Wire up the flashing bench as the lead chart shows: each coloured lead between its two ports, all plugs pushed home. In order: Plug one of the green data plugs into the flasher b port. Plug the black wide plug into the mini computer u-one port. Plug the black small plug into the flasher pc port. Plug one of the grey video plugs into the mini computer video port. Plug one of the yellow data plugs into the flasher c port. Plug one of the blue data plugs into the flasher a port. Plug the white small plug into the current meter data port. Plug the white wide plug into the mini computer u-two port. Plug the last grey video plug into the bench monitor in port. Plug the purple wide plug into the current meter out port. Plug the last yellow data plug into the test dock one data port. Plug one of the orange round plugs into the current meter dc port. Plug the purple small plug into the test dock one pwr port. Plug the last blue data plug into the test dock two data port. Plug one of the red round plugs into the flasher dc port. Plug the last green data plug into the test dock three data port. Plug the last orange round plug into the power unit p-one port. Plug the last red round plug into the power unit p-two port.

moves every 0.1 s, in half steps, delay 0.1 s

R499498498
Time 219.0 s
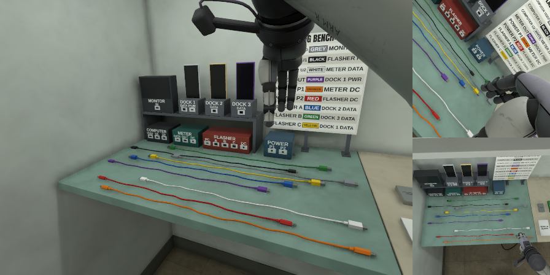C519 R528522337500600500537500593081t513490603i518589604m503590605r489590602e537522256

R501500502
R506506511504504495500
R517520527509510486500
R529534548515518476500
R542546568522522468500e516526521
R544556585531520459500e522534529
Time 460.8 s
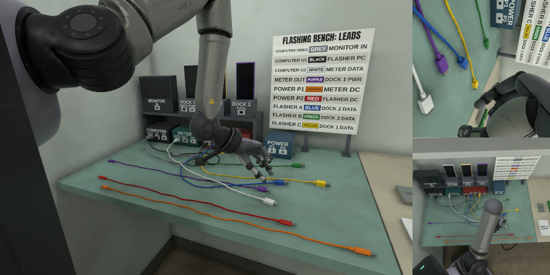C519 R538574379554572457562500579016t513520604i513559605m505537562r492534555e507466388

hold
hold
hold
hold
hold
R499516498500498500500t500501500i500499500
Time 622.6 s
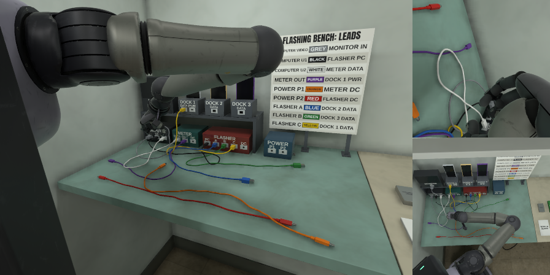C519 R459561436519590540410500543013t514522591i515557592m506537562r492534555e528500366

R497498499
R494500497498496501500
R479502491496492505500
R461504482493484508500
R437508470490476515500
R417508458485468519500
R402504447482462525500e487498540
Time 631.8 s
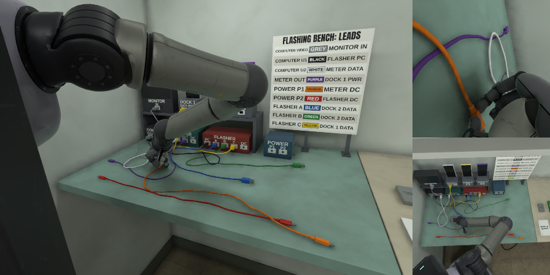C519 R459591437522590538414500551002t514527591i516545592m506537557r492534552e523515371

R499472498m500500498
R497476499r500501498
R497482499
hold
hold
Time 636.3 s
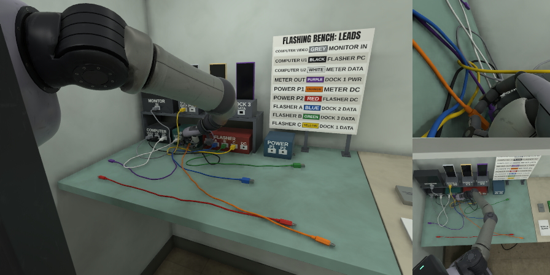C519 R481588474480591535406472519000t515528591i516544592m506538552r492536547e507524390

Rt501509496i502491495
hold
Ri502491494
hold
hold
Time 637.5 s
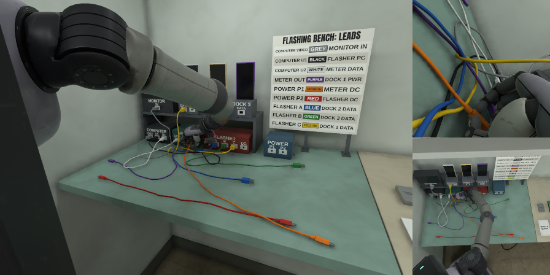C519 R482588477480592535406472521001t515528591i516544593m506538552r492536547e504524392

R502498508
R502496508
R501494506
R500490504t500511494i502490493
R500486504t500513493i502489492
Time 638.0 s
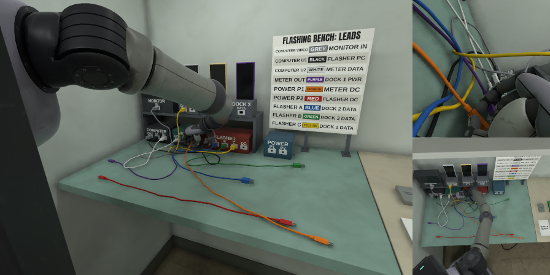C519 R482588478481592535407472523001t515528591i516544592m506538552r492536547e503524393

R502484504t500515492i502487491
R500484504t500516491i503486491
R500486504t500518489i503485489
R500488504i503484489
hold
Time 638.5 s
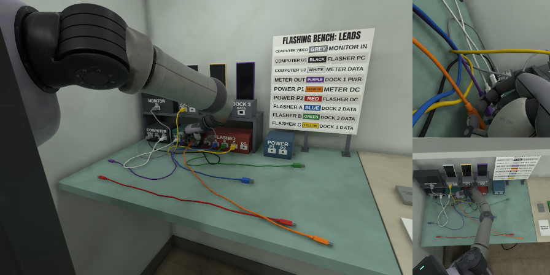C519 R482587478481592535407472523001t517527592i516544592m506538552r492536547e504523393

hold
hold
R502494504509502495500t501525482i505480482m500500501
R502492504516502492500t501526480i505479480
R505492504523502488500
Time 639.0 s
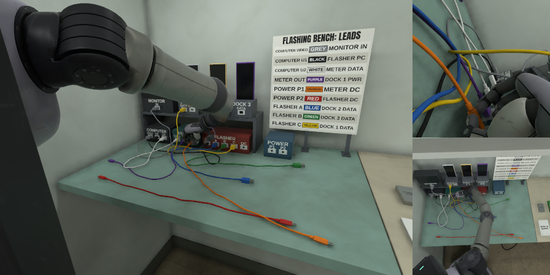C519 R482586478482591536407472522001t517528592i516544592m506538552r492536547e504523393

R505492504525500487500
R505492504525500487500t500526479i505478480
R505492504526500489500
R505492504528502488500
R507492505526502489500
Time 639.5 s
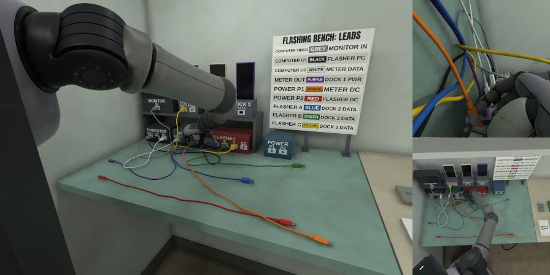C519 R482586479488586550405476518000t519528592i516544592m506538553r492536547e509523388

R507490505519502490500
hold
hold
hold
hold
R508490507
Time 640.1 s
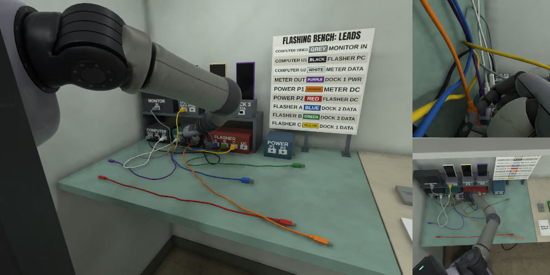C519 R483586479492581558404479516000t519528592i516544592m506538553r492536547e512523385

R510488511
R511488512
R514488513
R515490515
R515490515
Rt496525478
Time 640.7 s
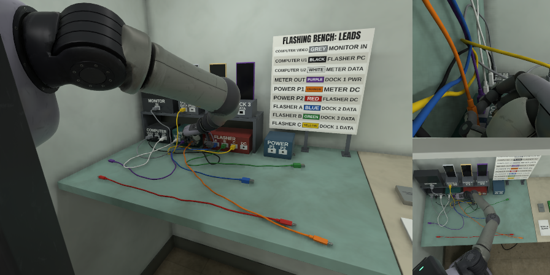C519 R483586480492581558404479516000t521529592i516544592m506538553r492536547e511523386

hold
R513492511
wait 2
R508492507
R505490502
hold
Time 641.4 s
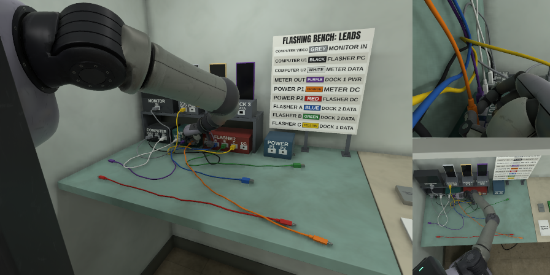C519 R484585480492581558404479516000t521529592i516544592m506538553r492536547e511523386

R504488498t494525478
hold
hold
hold
hold
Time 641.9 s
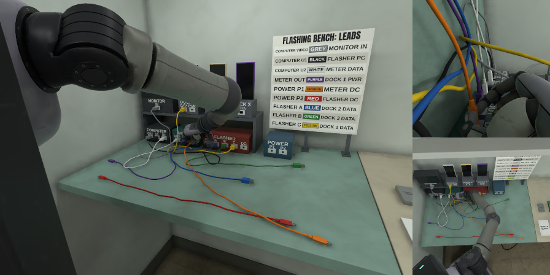C519 R484585480493581558404479516000t520529592i516544593m506538553r492536547e512523386

Ri506477478
R504490503
R506490503
R507490505
R508490507
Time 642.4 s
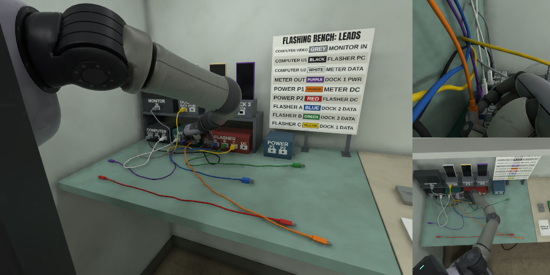C519 R484585480493581558404479516000t520529592i516545593m506538553r492536547e512523386

R509490509
R512490510
R513490511t495524479i506476477
R514490513
hold
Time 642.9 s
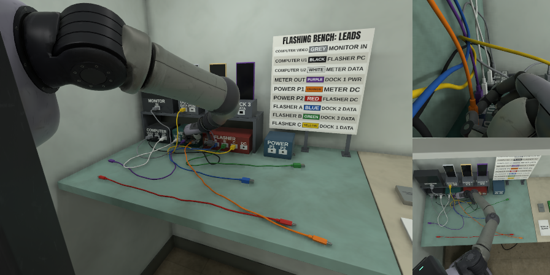C519 R484585480492581558403479516000t520530592i516545593m506538553r492536547e511523386

R514490513t499524481i506477478
hold
hold
R513492511
hold
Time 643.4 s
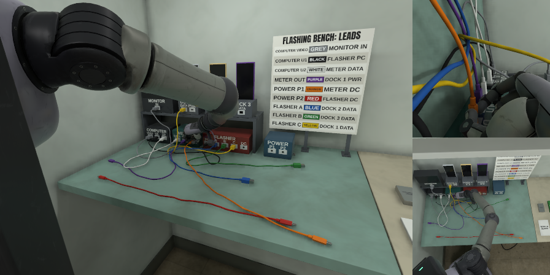C519 R484585481492581558403479516000t522531591i516545593m506538553r492536547e510523387

hold
R509494504
R504494500t496520485i505479482
R500496496t495517487i504481484e509504486
R497498490t495515489i504483486
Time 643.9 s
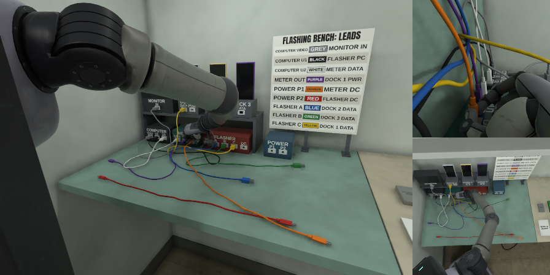C519 R484585481492581558403479516000t522531592i516545593m506538553r492536547e511523387

R497498490t495514490i504484488
Rt495514491i503485489
Rt495513491i503486489
Rt496513491i503487490
hold
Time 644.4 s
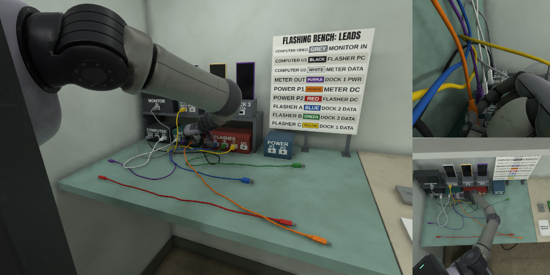C519 R484585480493581558404479517000t520529592i516545593m506538553r492536547e512524385

hold
Rt497513492i503488491
R498494496t498519487i504483486r500500501
R500494500t499525480i506478479
R502494504
R505494504i506477478
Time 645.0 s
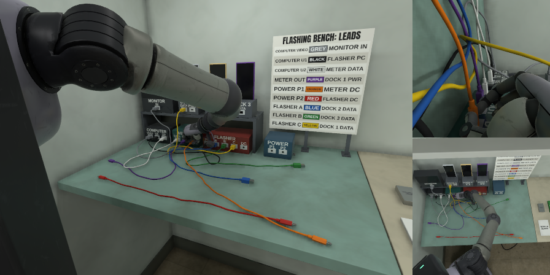C519 R484585480493581558404479517000t520529592i516545593m506538553r492536547e512524385

R508494507r500500499
R509494509
R511494512
R514494513
R515494515
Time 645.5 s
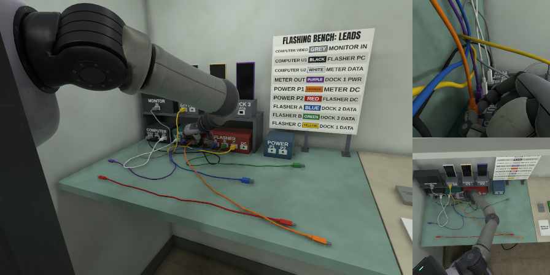C519 R484585481492581558404479516000t521529592i516545593m506538553r492536547e510524386

hold
hold
hold
hold
R508496507t496521485i505480483
R504496500t495518487i504482485
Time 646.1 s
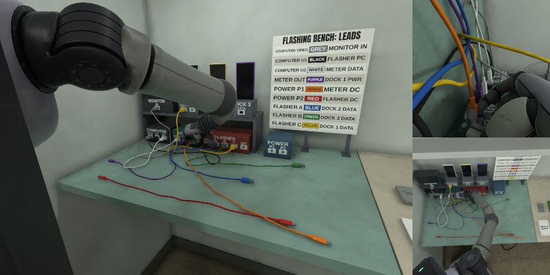C519 R484585481492581558403479516000t522530591i516545593m506538553r492536547e510524387

R500498496t495516489i504484487
R497498490t495515490i504485489
R495498491t495514491i503486490
R495498491t495513491
Ri503487491
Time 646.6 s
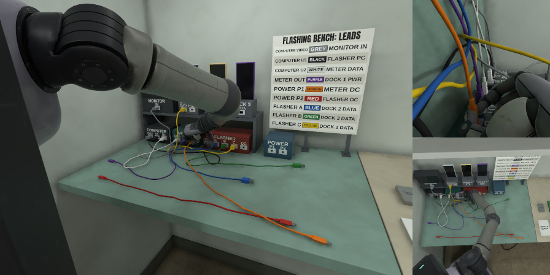C519 R484585481493581559404479517000t521529592i516544593m506538553r492536547e511524385

Rt496513491i503488491
Rt496513492
Ri503488492
Rt497512493i502489493
Rt498506497i501495497
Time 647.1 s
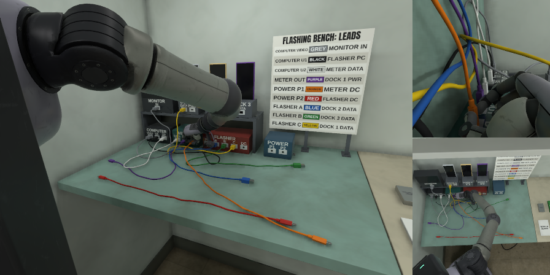C519 R484585480493581559404479517000t520528592i516544593m506538553r492536547e512524385

Rt501500500i500501500
Rt500498500i499502500
Rt500497499i499503500
Rt500496499i499504500
Rt498494499i499509499m500499503r500499503
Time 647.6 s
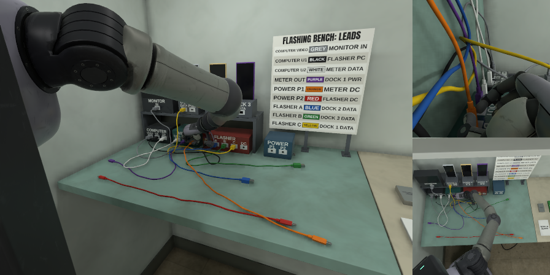C519 R484585480493581559404479517004t520526592i515547593m506538553r492536547e512524385

Rt496498499m500499506r500498505
Rt495500499m500498506r500498507
Rm499500505
Rm499500504r500500504
Rt499501500
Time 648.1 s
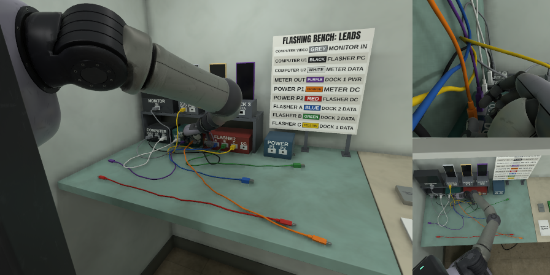C519 R484585480493581559404479517010t516524591i514555592m505536560r492534553e512524385

Ri500499500m500500502
Rr500500501
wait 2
R494478488
R487460475
R476446449
R463444425
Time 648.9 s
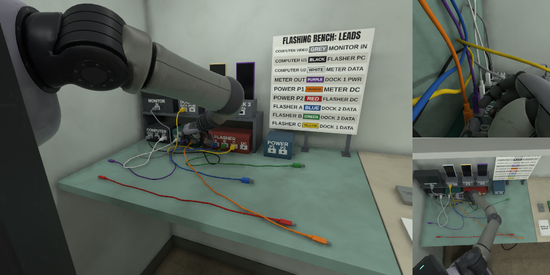C519 R483583479493581559404479517009t515524591i514554592m505536562r492534556e514522383

R453454402
R446464388
R442476384
R440482380
R440486385
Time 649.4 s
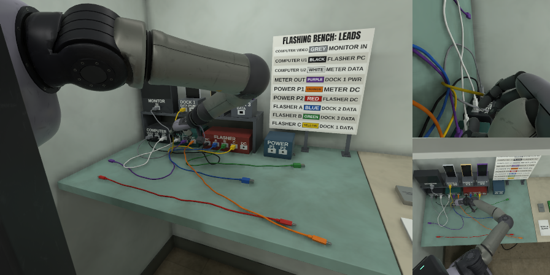C519 R475574461494580559404480517008t515524591i514554592m505536562r492534556e525510371

R445488391
R452490408
R462490427
R474494455
hold
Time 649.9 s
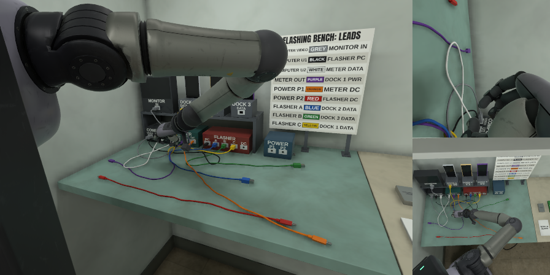C519 R465572440493580559404479517008t515524591i514554592m505536562r492534556e529501362

R492498493
hold
hold
hold
Rt500499501i500501502
Rt500495506i499508508
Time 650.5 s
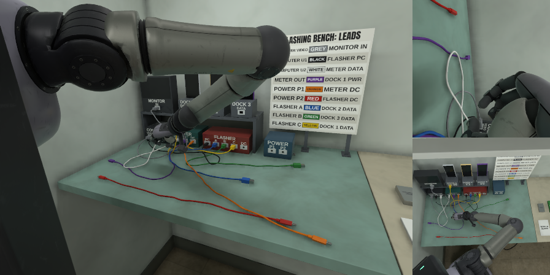C519 R464572437493581559404479517008t515524591i514554592m505536562r492534556e529500361

Rt500482513i498521513
Rt499473513i498529510
Rt499471507i500525504
Rt498480501i501515499
hold
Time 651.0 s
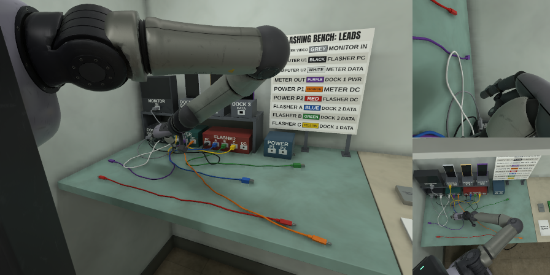C519 R464572437493581559404479517048t514499605i512583605m505536562r492534556e529500361

Rt499496499
hold
hold
hold
R487490505500492500500t500512501i500492501
R477480512501486497500i500488501
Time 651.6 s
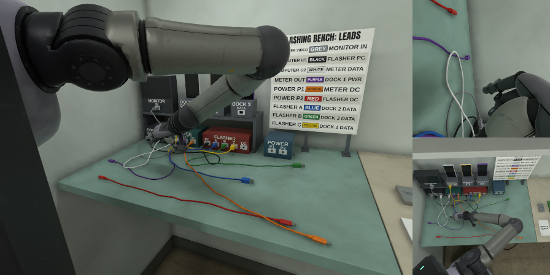C519 R464572437493581559404479516061t513489603i513588604m505536562r492534556e529500361

R461468520503476496500t500513501i500488501
R453460527503470494500t500512500i500492499
R444454531505464493500t499513500i499492499
R441450533505460493500t499513500i499489500e484538538
R440452532505460493500t500511500i500488500e480538544
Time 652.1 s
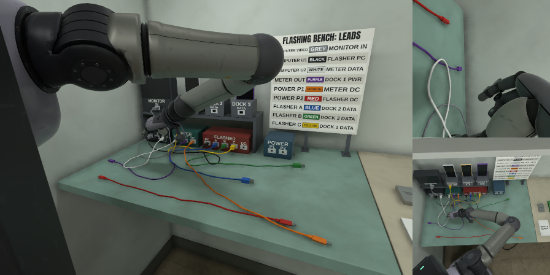C519 R455565442484580558402482498032t512510605i513572605m505536562r492534556e528503365

R443454530506464495500t500509500i500488500
R452460525506470495500t501502499i501496499
R461468520505476497500t500499500i500497500
R475480513504484498500t500501500i500497500
Rt501508499i501490499m500500499r500500498
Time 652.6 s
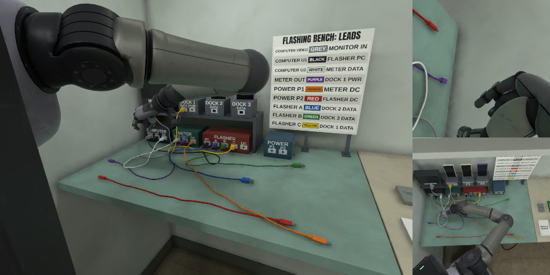C519 R445557447474578557404486475018t513517604i513560605m505536562r492534556e524509373

Rt500501500i500499500m500500501r500499500
Rt501508498i501493498m500500499r500500499
R497498499t500499501i499503501m500500501r500500501
hold
Rt499497501i499504501 B496500500
B483499500
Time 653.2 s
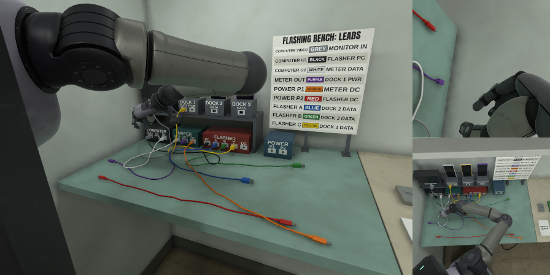C519 R444556447473578556405486473011t513522604i513556605m505536562r492534555e523510375

B469499501
B461498502
B465499501
B478499500
hold
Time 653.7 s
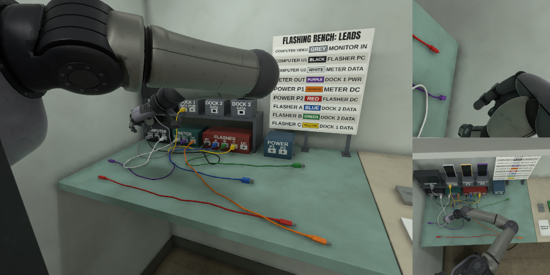C519 R447555433472578557405486473014t513521605i513557605m505536563r492534555e526510361

hold
hold
hold
hold
hold
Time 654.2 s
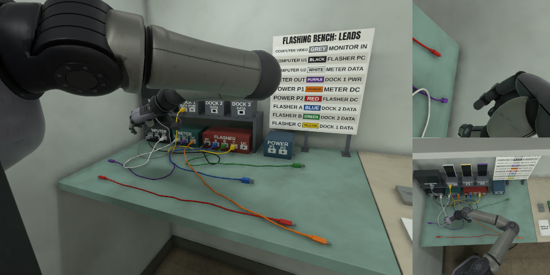C519 R447556432473578556405486473014t513521605i513557605m505536563r492534555e526510359

hold
hold
R497506499e500506500
R499518498e500520500
R497538499e500538500
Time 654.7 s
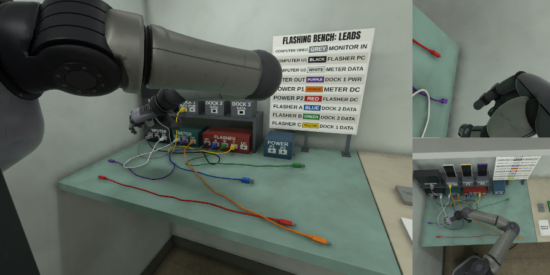C519 R447556432473578556405486473014t513521605i513557605m505536563r492534555e526510359

R498556501e500552500
R498566501e498560501
R499564498e500558500
R499560498e500558500
R499552498e502556499
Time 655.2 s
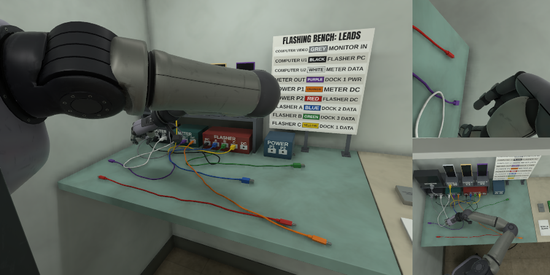C519 R447567432472578556405486473014t513521605i513557605m505536563r492534555e526520359

R497536499e502548499
hold
hold
hold
hold
